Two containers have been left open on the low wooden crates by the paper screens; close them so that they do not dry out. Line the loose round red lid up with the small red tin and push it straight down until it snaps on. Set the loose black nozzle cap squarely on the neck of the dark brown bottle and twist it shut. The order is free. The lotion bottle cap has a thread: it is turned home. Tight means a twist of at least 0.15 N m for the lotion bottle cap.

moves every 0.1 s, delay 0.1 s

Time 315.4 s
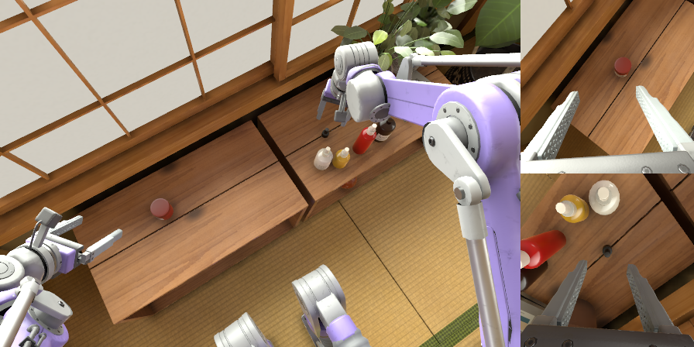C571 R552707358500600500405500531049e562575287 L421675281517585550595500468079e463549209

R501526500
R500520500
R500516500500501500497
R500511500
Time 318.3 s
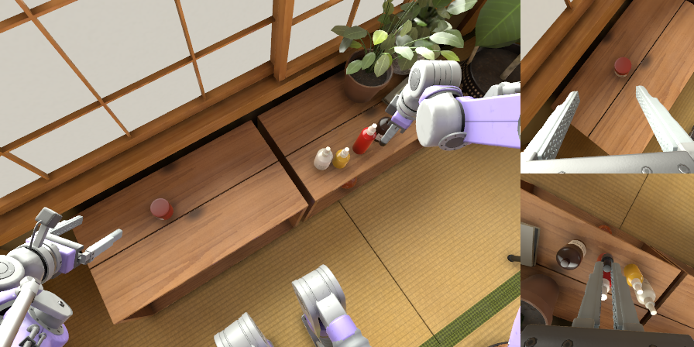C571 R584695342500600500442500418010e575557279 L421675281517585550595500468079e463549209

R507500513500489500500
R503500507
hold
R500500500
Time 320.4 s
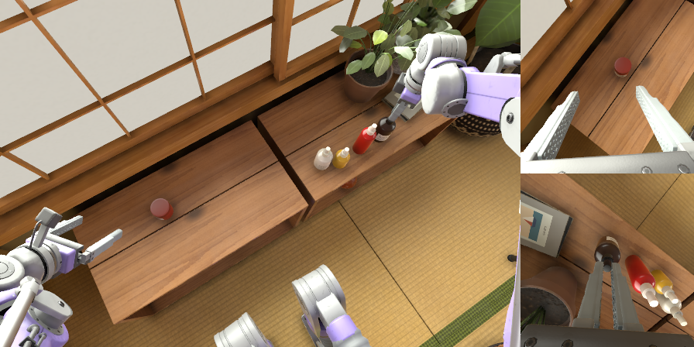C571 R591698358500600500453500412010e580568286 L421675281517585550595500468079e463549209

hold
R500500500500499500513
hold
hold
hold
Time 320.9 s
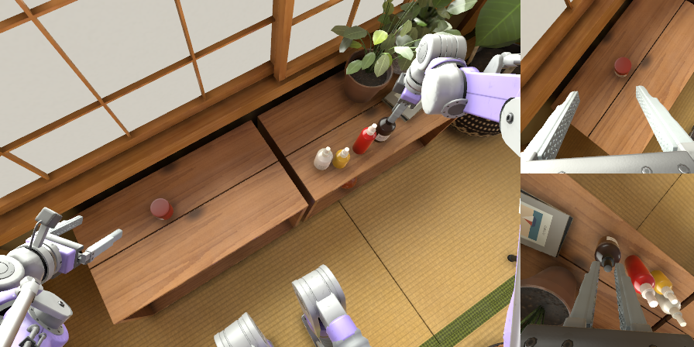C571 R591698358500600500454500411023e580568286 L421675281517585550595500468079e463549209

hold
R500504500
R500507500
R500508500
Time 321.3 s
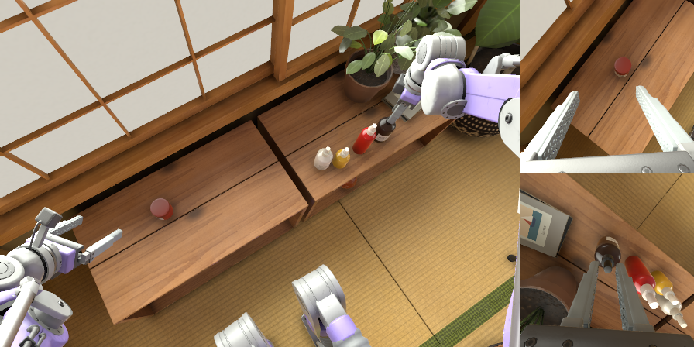C571 R591699358500600500454500411023e580568287 L421675281517585550595500468079e463549209

R500506500
R500503500
R500501500
R500500500500500500476
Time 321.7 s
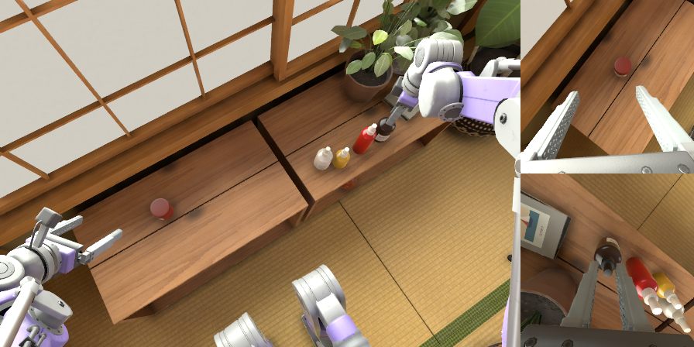C571 R591701358500600500454500411023e580570287 L421675281517585550595500468079e463549209

hold
R500500500
hold
hold
hold
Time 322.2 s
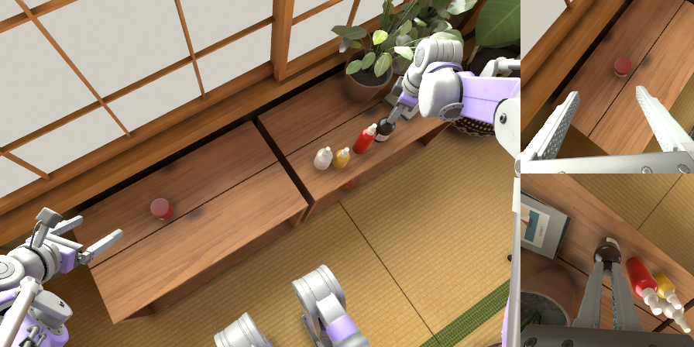C571 R591701358500600500454500411011e580570288 L421675281517585550595500468079e463549209

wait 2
R500503500
R500505500500504500500
R500505501500523500500
R500505501500544500500
R500505501500553500500
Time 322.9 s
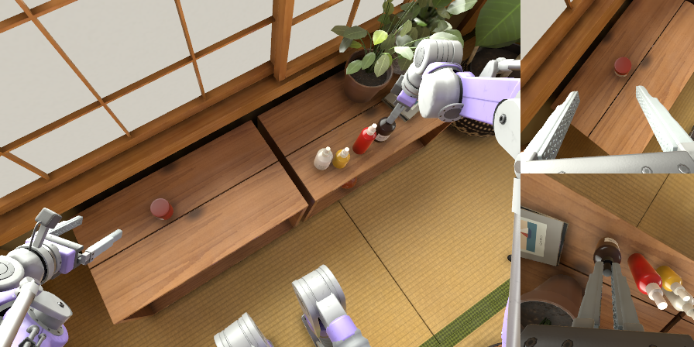C571 R591701358500600500435500424011e580570288 L421675281517585551595500468079e463549209

R500505500500555500500
R500505500500556500500
R500505501500556500500
R500505501500555500500
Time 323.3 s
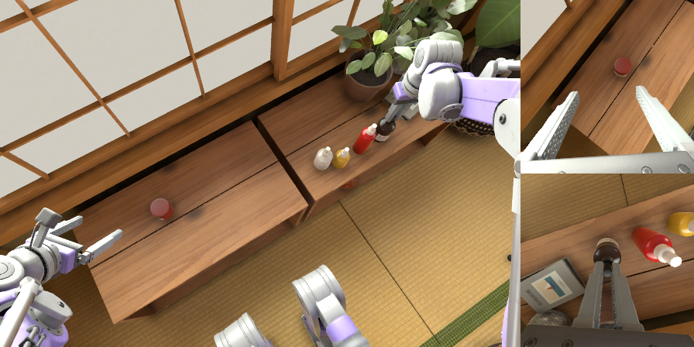C571 R591701358500600500400500496011e580570288 L421675281517585551595500468079e463549209

R500504500500555500500
R500504500500556500500
R500504501500556500500
R499504501500556500500
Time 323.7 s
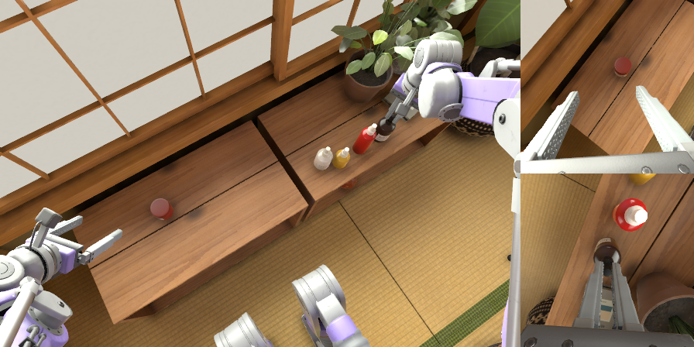C571 R591701358500600500428500570011e580570288 L421675281517585551595500468079e463549209

R499504501501553500500
R499504501501538500500
R500503501501521500513
R500502501
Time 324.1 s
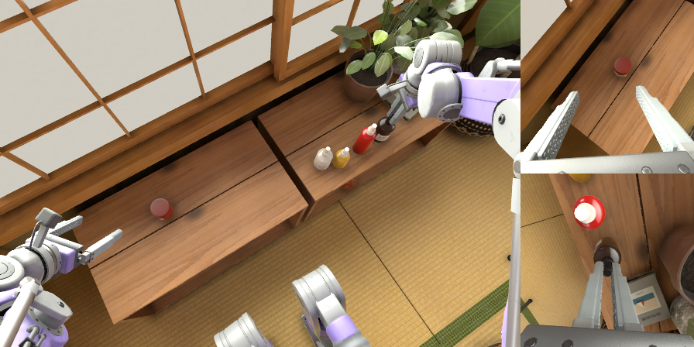C571 R591701358500600500485500599011e580570288 L421675281517585551595500468079e463549209

R500500501500499501500
R500499500500478501500
R500499500500457500500
R499500500501447500500
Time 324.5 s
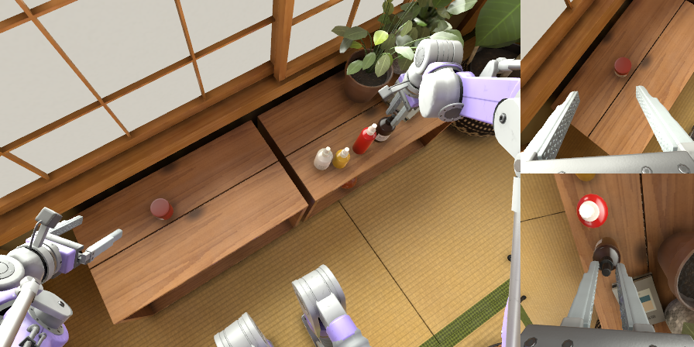C571 R591701358500600500467500594024e580570288 L421675281517585550595500468079e463549209

R499500500500446500500
R500500500500445500500
R500500500500445500500
R501500500500445500500
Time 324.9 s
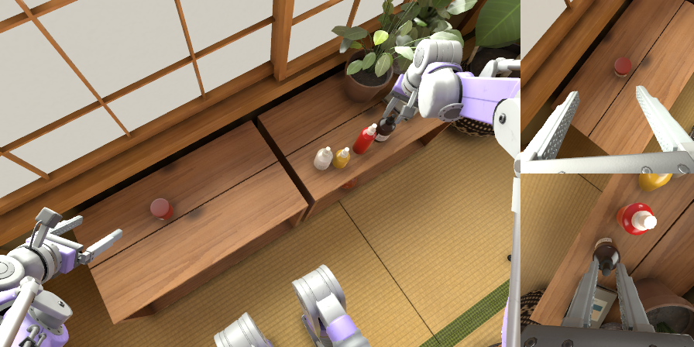C571 R591701358500600500408500540024e580570288 L421675281517585550595500468079e463549209

R500500500500445500500
R500500500500445500500
R500500500500445500500
R500500500500445500500
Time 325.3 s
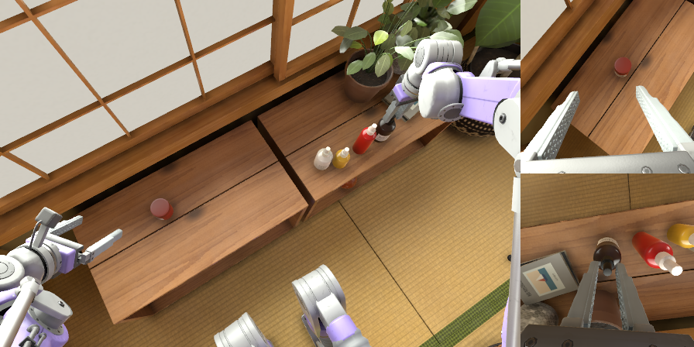C571 R591701358500600500408500461024e580570288 L421675281517585550595500468079e463549209

R500500500500448500500
R500500500500463500500
R500500500500480500500
R500500500500492500500
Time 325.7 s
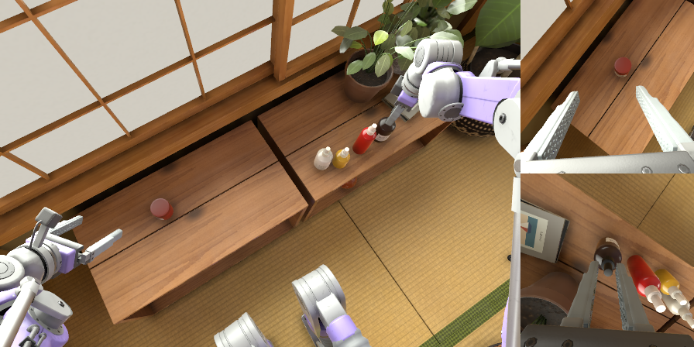C571 R591701358500600500450500413024e580570288 L421675281517585550595500468079e463549209

hold
hold
R500500500500500500476
hold
hold
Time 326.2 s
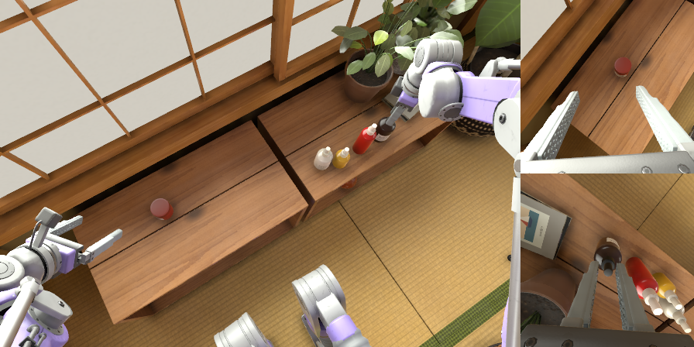C571 R591701358500600500454500411024e580570288 L421675281517585550595500468079e463549209

hold
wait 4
R500502500
R500505500
R500508500500511500500
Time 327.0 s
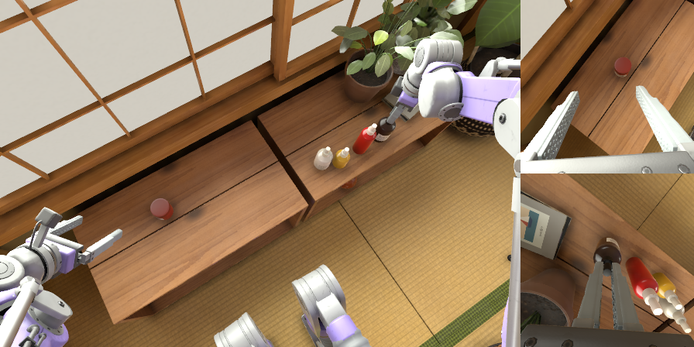C571 R591701358500600500454500411010e580570288 L421675281517585550595500468079e463549209

R500510500500530500500
R500513501500543500500
R500515501500548500500
R500515501500548500500
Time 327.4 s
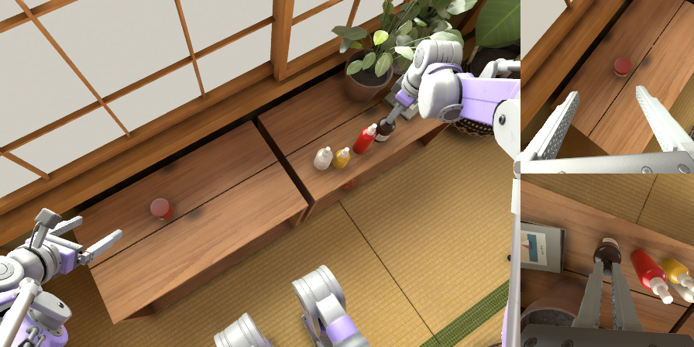C571 R591702358500600500425500434011e580571288 L420675281517585551595500468079e463549209

R500515501500548500500
R500515500500549500500
R500516500500549500500
R500516501500548500500
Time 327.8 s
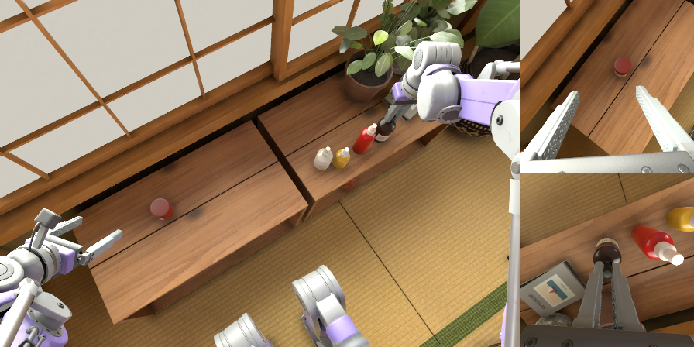C571 R591702358500600500400500500010e580571288 L420675281517585551595500468079e463549209

R500516501499548501500
R500517501500549501500
R499517500500548500500
R499517501500545500500
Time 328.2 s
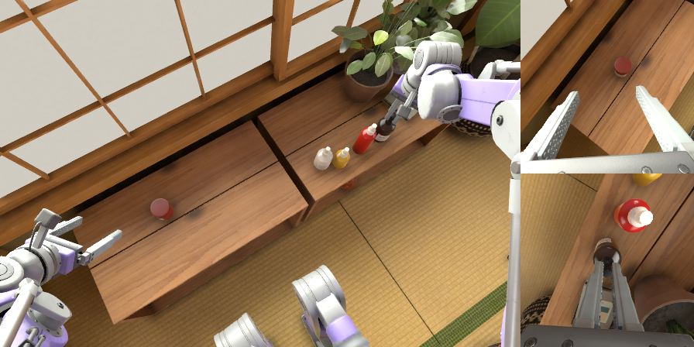C571 R592702358500600500425500566010e580571288 L420675281517585551595500468079e463549209

R499516501500542500500
R499517501500536501500
R499517501500528501500
R500517501500517500500
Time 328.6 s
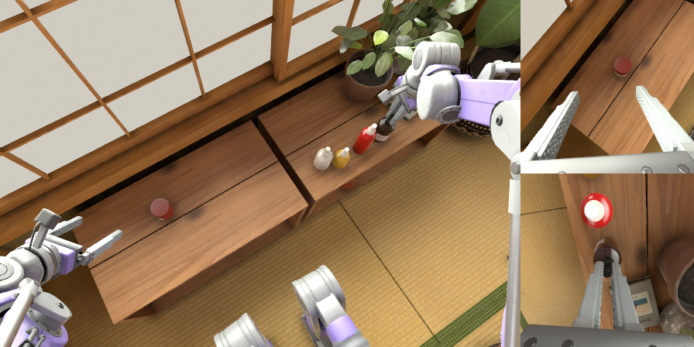C571 R591702358500600500474500597010e580571288 L420675281517585551595500468079e463549209

hold
R500517501500503500500
hold
R500515501
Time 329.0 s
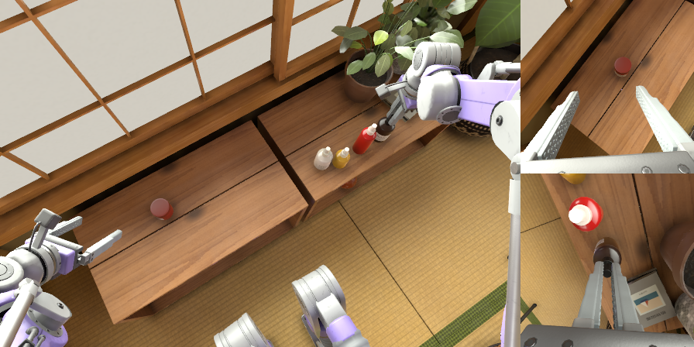C571 R591703358500600500488500599010e580571288 L420675281517585551595500468079e463549209

R500509501
R500502501500501500523
R500501501
R500501500500501500500
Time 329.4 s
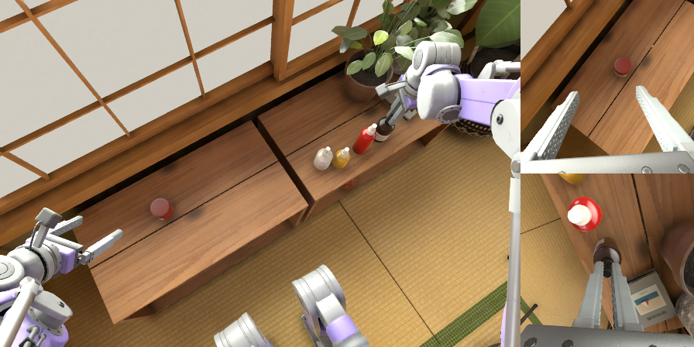C571 R591702358500600500488500599010e580571288 L421675281517585550595500468079e463549209

R500501500
hold
L500500500
R500499500
R500495500502500500500
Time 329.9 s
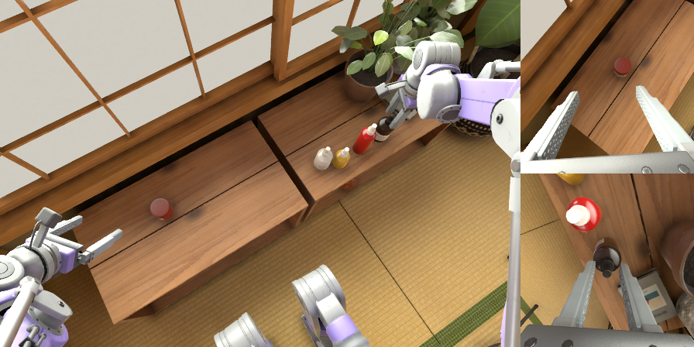C571 R591703358500600500489500599033e580571288 L421675281517585550595500468079e463549209

R500490500505500500500
R500484499507500500503
R500481497509500500507
R500481489512500500500
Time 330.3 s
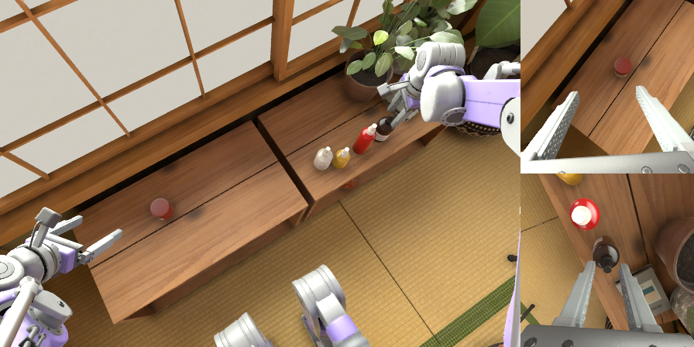C571 R591698358500600506489494599033e579566285 L421675281517585550595500468079e463549209

R499483478514500499506
R499486471515500499500
R499488468515500500505
R499489468514500500500
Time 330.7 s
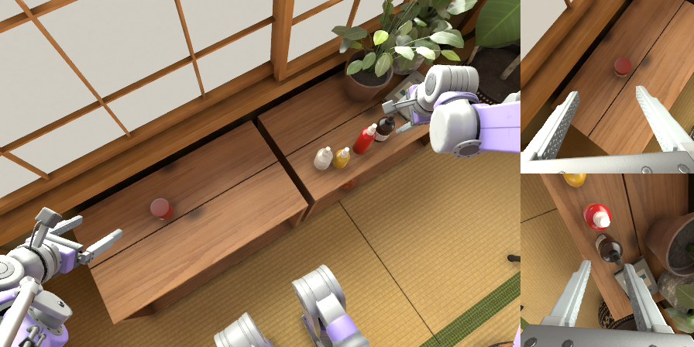C571 R591691350502597526489474596046e577554277 L421675281517585550595500468079e463549209

R499490470513500500503
R499492477510500500500
R500494483508500500500
R500496487506500499500
